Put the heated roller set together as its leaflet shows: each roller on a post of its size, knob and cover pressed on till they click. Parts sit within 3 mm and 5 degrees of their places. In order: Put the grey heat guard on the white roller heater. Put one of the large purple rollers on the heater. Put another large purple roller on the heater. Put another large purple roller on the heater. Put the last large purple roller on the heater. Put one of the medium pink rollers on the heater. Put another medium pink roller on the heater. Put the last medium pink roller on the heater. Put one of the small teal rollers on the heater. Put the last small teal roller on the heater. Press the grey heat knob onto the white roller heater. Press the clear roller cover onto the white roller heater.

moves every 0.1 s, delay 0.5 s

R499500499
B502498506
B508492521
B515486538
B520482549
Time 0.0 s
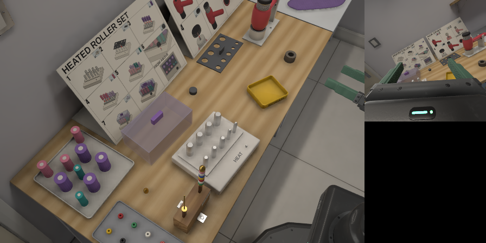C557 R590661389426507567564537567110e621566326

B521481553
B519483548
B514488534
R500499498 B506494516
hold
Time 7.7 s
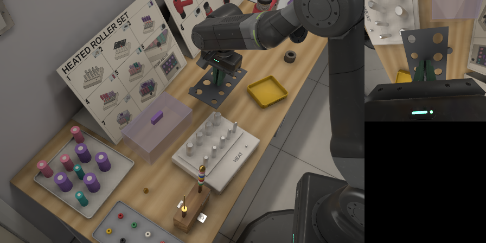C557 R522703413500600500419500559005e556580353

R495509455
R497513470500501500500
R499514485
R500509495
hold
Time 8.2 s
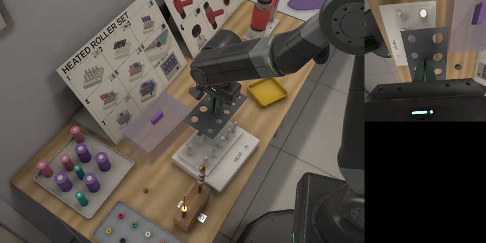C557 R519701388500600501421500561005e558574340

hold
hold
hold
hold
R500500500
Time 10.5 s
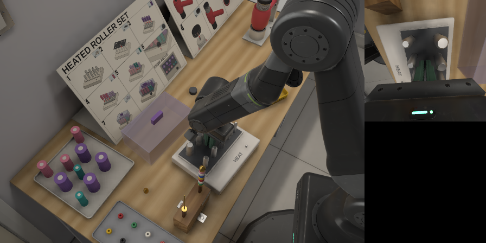C557 R516723375500600500422500563005e543582342

R501499499
R501492499
R500482498
R496470497499501502500
R489465495497503503500
R473475489492507506500
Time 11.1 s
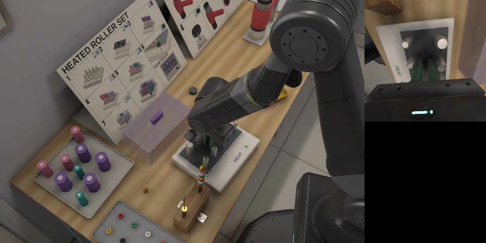C557 R516723375501600500422500563013e543582342

R457489483489510510511
R450498482488511512500
R449500481488512512521
R449501481489511512500
R450502481490511513519
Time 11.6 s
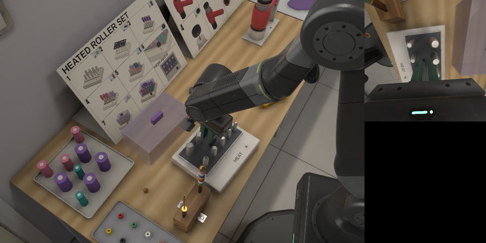C557 R509710372495600495426500567013e551576337

R450503482491511514500
R450503483492511514506
R450503483492511514500
R450504483492511514500
R450505484493511515500
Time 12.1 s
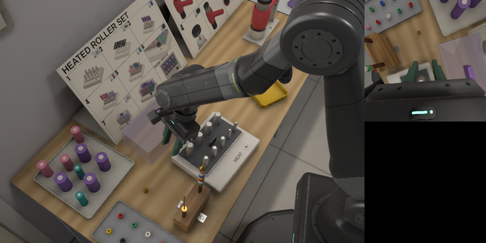C557 R484710363473594479440501580042e545580338

R450505485494512516500
R452505486494512517500
R455506487495512516500
R467506491496509513500
R481505495498506509500
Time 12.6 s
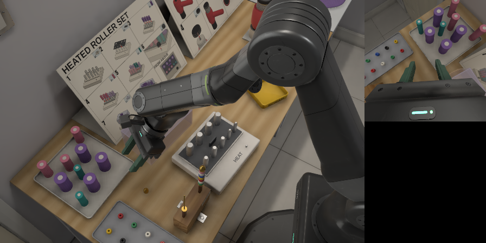C557 R456712353445580474458500591048e535587339

R493503499
R499501499
hold
hold
hold
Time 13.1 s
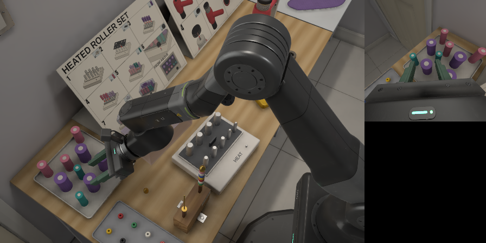C557 R432715347421559482477500597048e523598341

hold
R502500499
hold
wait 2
R499504499
R497508498
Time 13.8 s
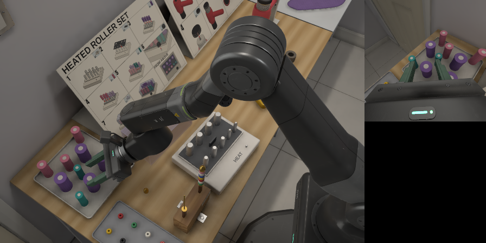C557 R431715347421558482478500598048e522599341

R495513498
R494515499
R495514499
R498510499
R500505499
hold
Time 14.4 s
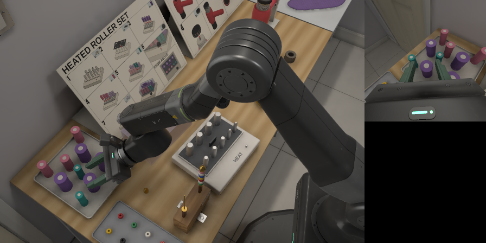C557 R430718346421558482478500598048e521600342

hold
R501499500500500500460
R501499500500500500460
R501499500500500501460
hold
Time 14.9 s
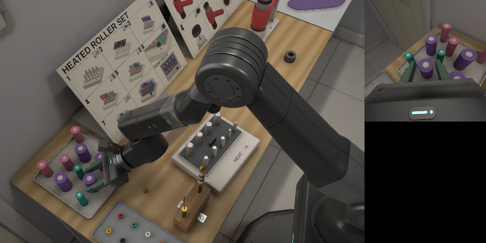C557 R428724346421558482478500598048e517606343

R501499500500500500500
R501499499500500500465
R500498499500500500500
R501492500
R503483500
R513473503500502500500
R525467508500503500500
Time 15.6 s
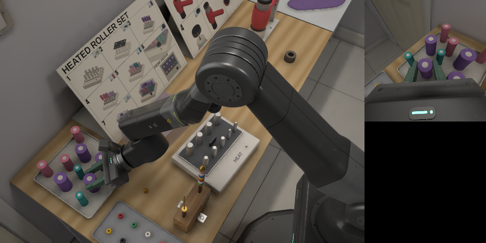C557 R429724346420558482478500598034e517606343

R535469512500503500500
R541475513500504500500
R544479513500504500500
R545482514500504500500
R546485515500505500500
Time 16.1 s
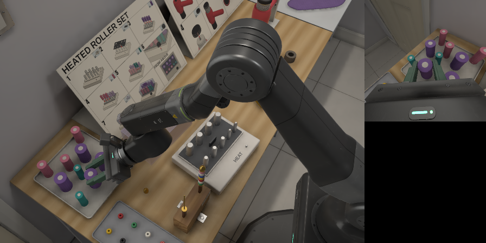C557 R432715347420558484480500598034e521600342

R546486515500505500500
R546488515500504500500
R547489515500504500500
R547491515500505500500
R547493514500505500500
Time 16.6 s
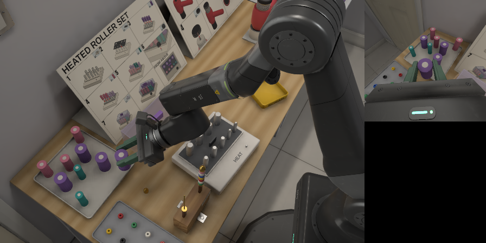C557 R456703355419558490488500599034e539585343

R547497515500505500500
R544501514500505500500
R531506510500504499500
R517509505
R507506502500501500500
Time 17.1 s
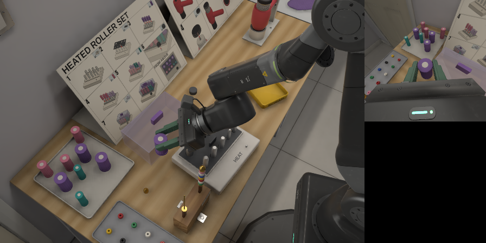C557 R484697364418557498498500600034e560575345

hold
hold
hold
hold
hold
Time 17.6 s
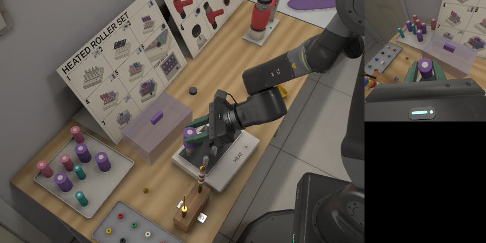C557 R499699369419558503503500600034e566574349

hold
R500499499
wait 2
R500505500
R499510500
R499513500
R500516499
R501520499
R501523500
R500519500
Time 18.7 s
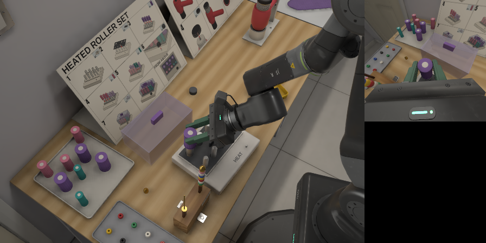C557 R499701369419558503504500600034e565575351

R500512499
R500505498
hold
R500500499
hold
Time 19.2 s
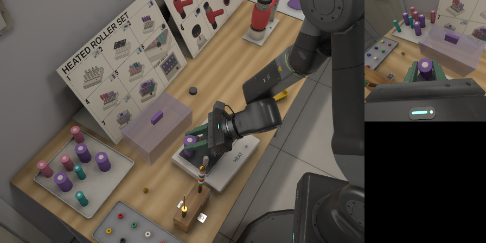C557 R499712369419558503504500600034e559583362

R500500499500500500514
R500500499500500500506
hold
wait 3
R500498499
R500491499
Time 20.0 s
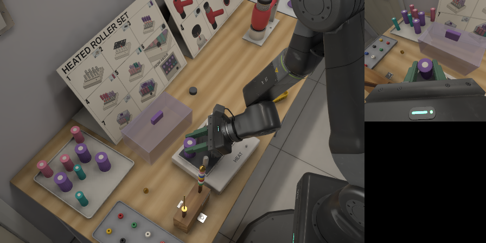C557 R499714369418558503504500600034e556586366

R497484498
R481484494500497500500
R464487490500495500500
R454491487500495500500
R452494487500495500503
R452497487500495500500
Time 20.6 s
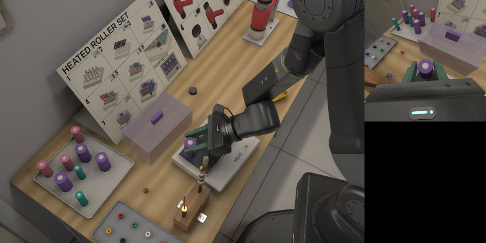C557 R498711369418558503504500600040e558583362

R453498487500495501505
R453499487500495501500
R453500487500495500507
R453501487501495500500
R453502488501495501500
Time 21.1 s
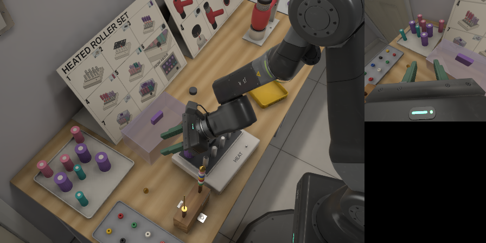C557 R479706364419558496496500600040e551582353

R453503487500495501500
R453503487500495500500
R454504487500495500500
R454506488500495501500
R455509488500494501500
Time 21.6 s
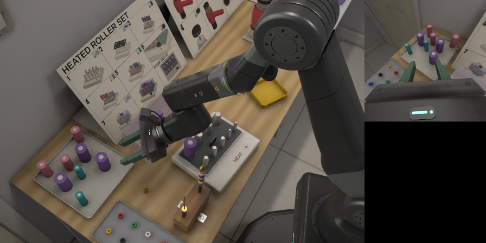C557 R449707357419558488485500599047e534590345

R459511489500494501500
R472512492
R485511495500498500500
R495506499
hold
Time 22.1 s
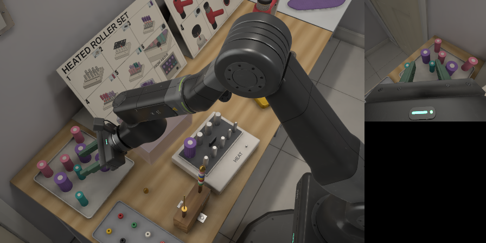C557 R425710351420557480476500597047e522599341

R501499500
hold
R501500499
R499504499
R497508499
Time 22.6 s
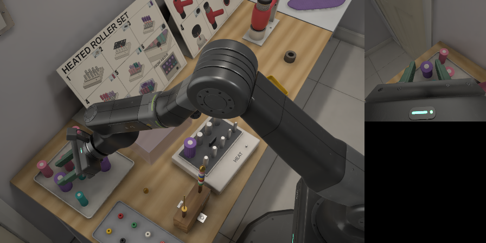C557 R411716347422557475469500595047e513609340

R495513498
R494515498
R496514498
R498509499
R500504499
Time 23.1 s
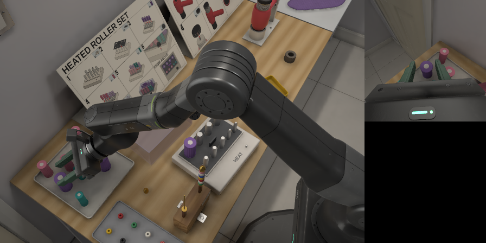C557 R410717347422557475469500595047e513610340

hold
R501499500
R501499500500500500460
R501499500500500500460
R501499500500500500460
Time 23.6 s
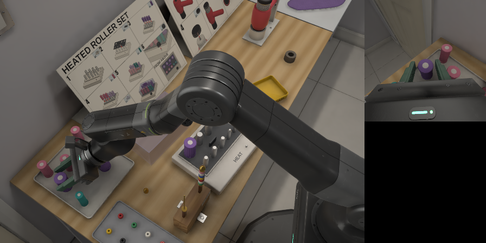C557 R408724346422557475469500595047e509616340

hold
R501499499500500501463
hold
R501498500
R501490500
R501479500
R504465501
